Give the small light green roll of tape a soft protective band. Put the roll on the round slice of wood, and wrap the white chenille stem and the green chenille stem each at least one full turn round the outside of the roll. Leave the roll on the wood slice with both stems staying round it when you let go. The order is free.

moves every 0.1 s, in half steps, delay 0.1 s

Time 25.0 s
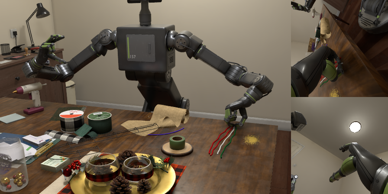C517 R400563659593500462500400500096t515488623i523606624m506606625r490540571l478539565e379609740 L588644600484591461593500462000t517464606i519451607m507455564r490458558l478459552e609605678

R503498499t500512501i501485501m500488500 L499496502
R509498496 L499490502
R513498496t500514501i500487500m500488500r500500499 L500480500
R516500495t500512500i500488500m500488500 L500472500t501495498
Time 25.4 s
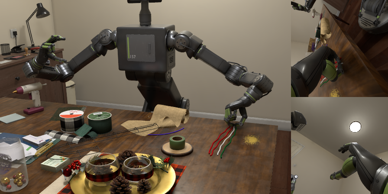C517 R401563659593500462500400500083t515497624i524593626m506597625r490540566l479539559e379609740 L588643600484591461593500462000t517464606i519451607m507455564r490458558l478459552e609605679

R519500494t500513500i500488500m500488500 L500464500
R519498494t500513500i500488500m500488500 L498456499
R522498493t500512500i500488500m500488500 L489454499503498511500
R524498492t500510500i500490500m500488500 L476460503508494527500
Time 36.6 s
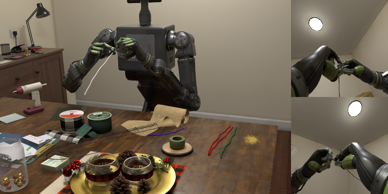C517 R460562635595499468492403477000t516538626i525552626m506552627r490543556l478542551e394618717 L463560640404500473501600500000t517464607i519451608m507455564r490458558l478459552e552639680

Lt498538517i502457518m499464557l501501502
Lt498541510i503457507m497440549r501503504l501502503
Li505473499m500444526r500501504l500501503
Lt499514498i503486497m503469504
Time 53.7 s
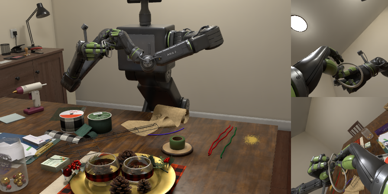C517 R452558631588500452452494412000t515539626i525551626m506552626r490543556l478542551e392617719 L455551639404502527498599484008t515465624i524442625m506442625r490460566l479461560e568550630

Lt500497500i500505500m500504500
Lt500497500i500505500m500504500
Lt500496500i500505499m500505500
Lt500496500i500506499m500505500
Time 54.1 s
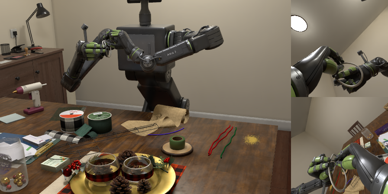C517 R452558631588500452452494412000t515539626i525551626m506552626r490543556l478542551e392617719 L455551639404502526498599484001t515463624i524447626m506446625r490460566l479461560e568550630

Lt500495500m500505500
Lt500497499i499503499m500502499
Lt500491498i498504499m499505498r500500499l500500499
Lt501486496i497506498m499507497r500500497l500500497
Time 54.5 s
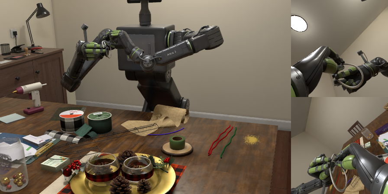C517 R452558631588500452452494412000t515539626i525551626m506552626r490543556l478542551e392617719 L455551639404502527498599484000t515464625i525451625m507448626r490460566l479461560e568550630

Ll501500497
Lr500500497
Lr500500497l501499497
hold
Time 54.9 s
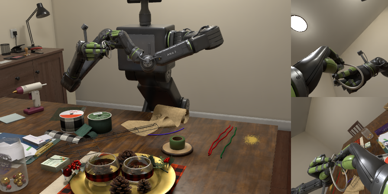C517 R452558631588500452452494412000t515539626i525551626m506552626r490543556l478542551e392617719 L455551639404502527498599484000t515462625i524451625m506449626r490460563l479461557e568550630

Lr500500497l500500498
Lr500500497l500500498
Ll500500498
R501498503497500501500 L500498500504500497500r500499497l500499498
R500498504496500503500 L501500498509502496500l500499498
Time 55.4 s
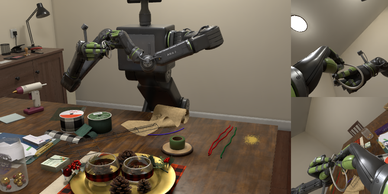C517 R452558631588500452452494412000t515539626i525551626m506552626r490543556l478542551e392617719 L455551639404502527498599484000t515462625i524451625m506449626r490460559l479461553e568550630

R499498506494500503500 L502500496514502494500e504494502
R499498506490500506500 L501502494519502490500r499499499l500499499
R495498509487500507500 L503502490525504486500
R493496510486500506500 L507504486533508484500r499498499l500499499
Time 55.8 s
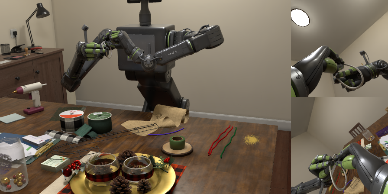C517 R452559632588500452453488413000t515539626i525551626m506552626r490543556l478542551e392617720 L455552638404504528503600494000t515462625i524451625m506449627r490459557l479459551e569549630

R490496511482500509500 L512506481543512482500e511492506
R487496511481500510500 L512508477554514479500m499507496
R489496508478502511500 L508512475567516476500
R495494504473500513500 L504516475578514471500e519496507
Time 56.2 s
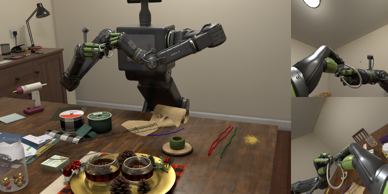C517 R450559633588500452454475415000t515540626i525551626m506552626r490543556l478542551e390617725 L457553635408507538518595525000t515461625i524451625m507447628r490457556l478458551e572548631

R500496500471500517500 L499518479594510463500e525482513
R502494496469502516500 L497520480603506454500e528470519
R503494495467502516500 L495520484603504450500e535478520
R505492494466500518500 L497520485598502447500e530480520
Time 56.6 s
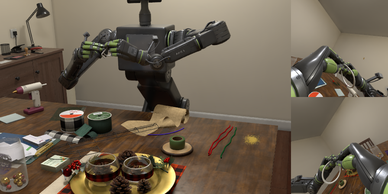C517 R449558633587500451457452423000t514540626i524547625m506552626r490543556l478542551e387616728 L457557629412501548542550576000t515461625i524451625m506448627r490457556l478458551e577545634

R505490491466500518500 L499518488587502450500
R502490492468502517500 L500518491575502456500
R501488494468502517500 L502516492566502460500
R503486495468502517500 L505516494560502463500e505544491
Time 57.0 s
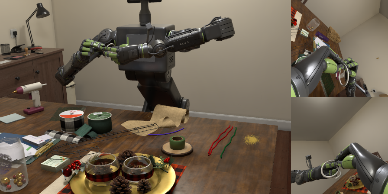C517 R450557631587500451465429438000t515540626i524547625m506552626r490543556l478542551e383610727 L456561626413499549548477585000t515461625i524451625m506448627r490457556l478458551e582544637

R504486497472500515500 L505514498552502466500
R504490497476500512500 L504510502543502473500
R502490501 L502506505524502483500
R501492503495500502500
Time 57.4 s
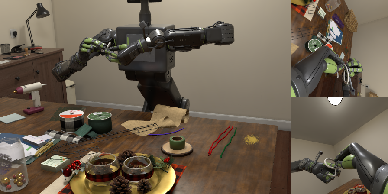C517 R451556630587500450474414455000t515539626i524547625m506550626r490543556l478542551e380604724 L457562625413499549538435566000t516462625i524451625m506449627r490457556l478458551e582548636

hold
hold
hold
Rt501509497i500501500m500499498r500499502l500499501
Rt500500498i501509501m501506499r500498506l501499503
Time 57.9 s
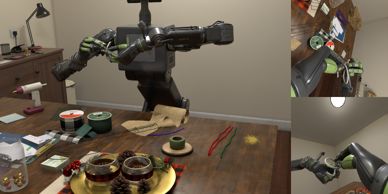C517 R451556630587500450476413457000t515539626i524547625m506550626r490543556l478542551e380603723 L457563625413499549536432563000t516462625i524451625m506449627r490457556l478458551e582548636

Rt500494499i500508501m501510500r500497507l501497506
Rt500491500i501510501m500510501r500499507l501498507
Rt500493500i500507500
Rm500502500r500501503
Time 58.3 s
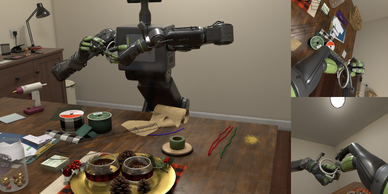C517 R451555630587500450475413457011t515534625i524558626m506560626r490540564l479539558e380603723 L457564625413500550536432564000t515462625i524451625m506449626r490457556l478458551e582548636

Rt500498500r500500502l500500501
Rt500498500l500500501 L500498500500500500500
hold
L501498503
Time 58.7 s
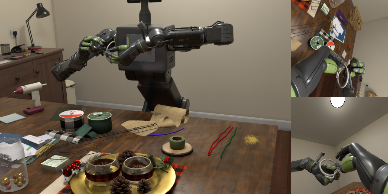C517 R451555630587500450475413457013t515533624i524560625m506561625r490540566l479539559e380603723 L457564625413500550536432564000t515462625i524451625m506449626r490457556l478458551e582548636

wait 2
R498498504
R494496503
R491494504
R490492506t500501500
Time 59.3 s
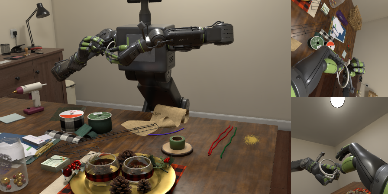C517 R450555630587500450475413457014t515532624i524560625m506561625r490540566l479539560e379603724 L457564625413500550536432564000t515462625i524451625m506449626r490457556l478458551e582548636

R490494506
R489496508
hold
hold
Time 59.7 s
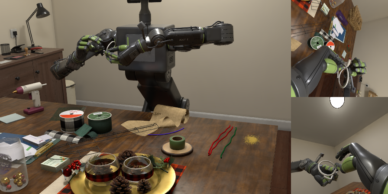C517 R448554631587500450475413457013t515533624i524560625m506561625r490540566l479539560e378601725 L457564625413500550536432564000t515462625i524451625m506449626r490457556l478458551e582548636

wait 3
R501498503
hold
hold
R498498508505498503500t500497500i500503500m500502500
R495498513512494504500
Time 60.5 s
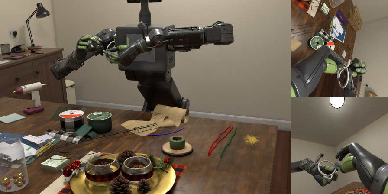C517 R448554631587500450475413456013t515533624i524561625m506561625r490540566l479539560e377601726 L457564625413500550536432564000t515462625i524451625m506449626r490457556l478458551e582548636

R502498514520490508500t500498500m500502500
R511500513526486511500
R514500512528486512500
R513500509526488511500
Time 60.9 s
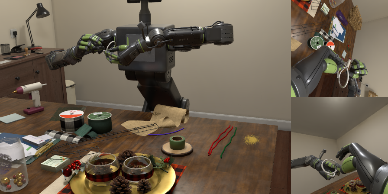C517 R449555634590513459485421441018t515530624i524563625m506563625r490540566l479539560e371589729 L457564625413500550536432564000t515462625i524451625m506449626r490457556l478458551e582548636

R510498507520490508500
R508498506516492508500
R504498505509496505500
R501498503504500502500
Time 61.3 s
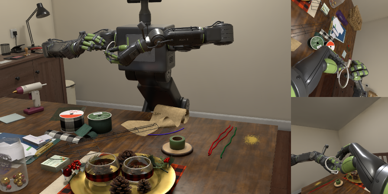C517 R451556636592524468494429430018t515530624i524563625m506563625r490540566l479539560e368572729 L457564625413500550536432564000t515462625i524451625m506449626r490457556l478458551e582548636

R501500503
hold
R504498502
R510496503
R516498504
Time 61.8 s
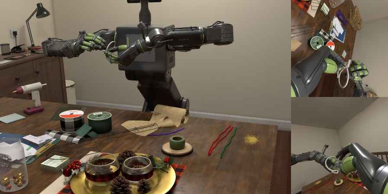C517 R451556636591525468494430429018t515530624i524563625m506563625r490540566l479539560e367571729 L457564625413500550536432564000t515462625i524451625m506449626r490457556l478458551e582548636

R521502502
R526504498
R525506495
R521506495
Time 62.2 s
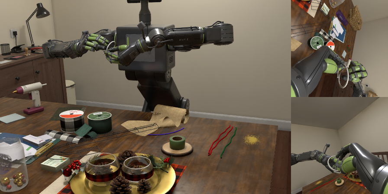C517 R455556635591525468494430429018t515530624i524563625m506563625r490540566l479539560e368574727 L457564625413500550536432564000t515462625i524451625m506449626r490457556l478458551e582548636

R518506496
R514506498
R509504500
hold
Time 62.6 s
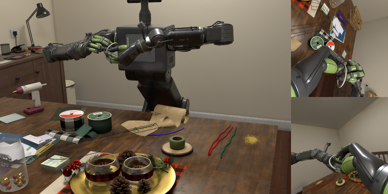C517 R459558634591525468494430429018t515530624i524563625m506563625r490540566l479539560e370578724 L457564625413500550536432564000t515462625i524451625m506449626r490457556l478458551e582548636

hold
hold
R500500504t500491500i500509500m500510500
R501502507m500512500
R501502507m499512499
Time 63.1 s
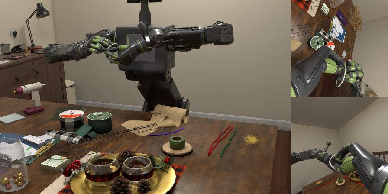C517 R459559634591525468494430429025t515527624i524568625m506567625r490540566l479539560e370579724 L457564625413500550536432564000t515462625i524451625m506449626r490457556l478458551e582548636

R501502507t500495500m499508500
R501502507t500496500
hold
R501500503
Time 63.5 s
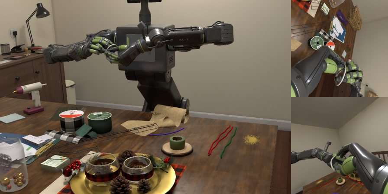C517 R459560636591525468494430429037t515522624i524572625m506576625r490540566l479539560e370580725 L457564625413500550536432564000t515462625i524451625m506449626r490457556l478458551e582548636

Rt501503500i499499500m501501500
Rt501508499i499496500m501498500r500500497l500501498
R501498503t501509499m500497500l501500497
Rm500497500r500500497l501501497
Rt500502500i500498500m500497500r500500497l501501498
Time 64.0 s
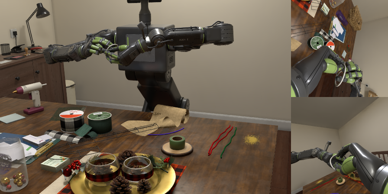C517 R459560636591525468494430429027t516530623i523569625m506574625r490540564l479539557e370580725 L457564625413500550536432564000t515462625i524451625m506449626r490457556l478458551e582548636

Rr500500497l500500498
Rt499498501l500500498
Rt499500500m500499500r500501499l500500499
R502496501t500504499i500497499m500497499r500501499l500501499
R501496498t500506499i500496499r500501498l500501498
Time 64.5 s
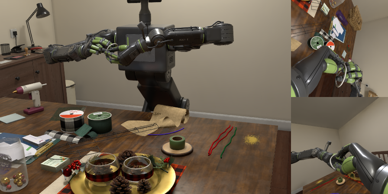C517 R459560636591525468494430429024t515530624i523567625m506571625r490541561l479540555e370580725 L457564625413500550536432564000t515462625i524451625m506449626r490457556l478458551e582548636

R499492497m500497500r500501497
R496490500l500501498
R487486504t500502500i500498500m500498500r500501498l500501498
R477484509t500502500m500498500
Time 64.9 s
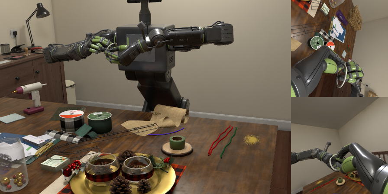C517 R459559635591525468494430429016t515535623i523563624m506568624r490542558l478541553e370578724 L457564625413500550536432564000t515462625i524451625m506449626r490457556l478458551e582548636

R470482514t500497502i501498501m500497501r500498509l501497508
R467482516503500499500m500497501l501497508e488458532
R473492513518502491500m500497501e492466528
R484502505532504483500t500501500m500499500e492480523
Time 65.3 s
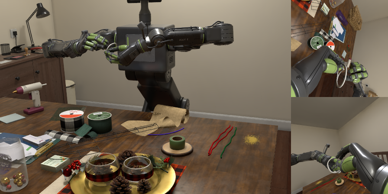C517 R451555637592525468493432427015t515533624i524561625m506565625r490540565l479539559e367570732 L457564625413500550536432564000t515462625i524451625m506449626r490457556l478458551e582548636

R493504501524504485500t500499500m500497500
hold
hold
hold
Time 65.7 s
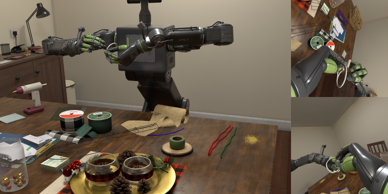C517 R450556638593521470486443419014t515532625i524561625m506562625r490540566l479539560e367569733 L457564625413500550536432564000t515462625i524451625m506449626r490457556l478458551e582548636

R497502501515502492500
R495506502532506483500
R492508503544508476500
R490510502556508471500
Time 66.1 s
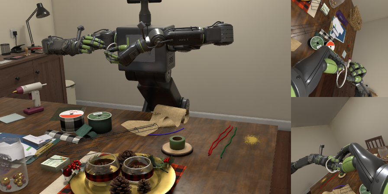C517 R449556637594519470481454413014t515532625i524561625m506561625r490540566l479539560e366569734 L457564625413500550536432564000t515462625i524451625m506449626r490457556l478458551e582548636

R490510502560510468500
R492512503561510469500
R495514502562510467500
R499514502560510468500e501476498 Le500500500
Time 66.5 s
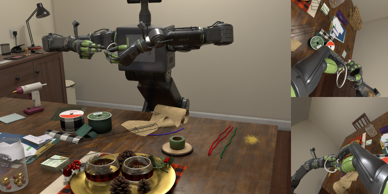C517 R447559637595509470469501405014t515532625i524561625m506561625r490540566l479539560e366565737 L457564625413500550536432564000t515462625i524451625m506449626r490457556l478458551e582548636

R504514502559508470500
R504512502556508471500
R504510502552508473500
R502510501546508477500
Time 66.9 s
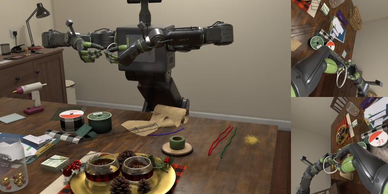C517 R447562637594501465469550419014t515532625i524561625m506561625r490540566l479539560e366560736 L457564625413500550536432564000t515462625i524451625m506449626r490457556l478458551e582548636

R502508501537506481500
R504504502528504485500
R503502504516502490500
hold
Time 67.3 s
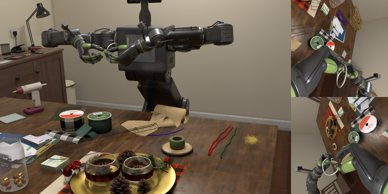C517 R447564637592498461476575439014t515532625i524561625m506561625r490540566l479539560e366559733 L457564625413500550536432564000t515462625i524451625m506449626r490457556l478458551e582548636

hold
hold
R502492496 Lt500490497i499505498m500506497l500500501
R503488490 Lt500491497i499504498r500500501
R508486489 Lm500505498r500500502l501501502
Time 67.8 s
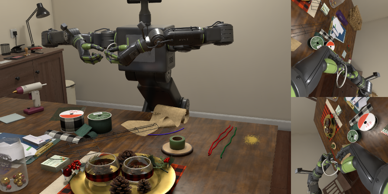C517 R447564637592497460477577441014t515532625i524561625m506561625r490540566l479539560e367559733 L457564625413500550536432564000t516462625i524451625m506449626r490457556l478458551e582548636

R513488489 Lt500492498i499503499r500501503l501501502
R516492490 Ll501501502
R517494493 Lr500501502l501501502
R516496495e506486485 Lt500492498r500500502
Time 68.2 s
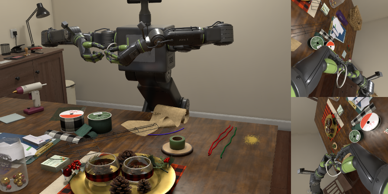C517 R449562634592497460477577441014t515532625i524561625m506561625r490540566l479539560e367558729 L457564625413500550536432564000t516462625i524451625m506450627r490458559l478459553e582548636

R513498496e504490488 Li499503499m500504498r500500502l500500502
hold
Ri499501500 Lt500493498
R501498503
